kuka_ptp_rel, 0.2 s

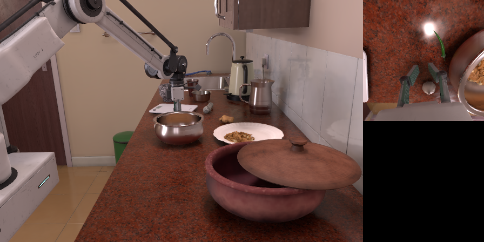R joints -56 58 124 0 90 45, 487 681 31, -1 0 -100, 19 -98 0, 27. Torso joints 360. Base. Camera 577 -679 452, -5 95 -30, 100 4 -4

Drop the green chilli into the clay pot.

PTP_REL {A1 0.58, A2 1.18, A3 -1.23, A4 0.98, A5 1.91, A6 -2.05}
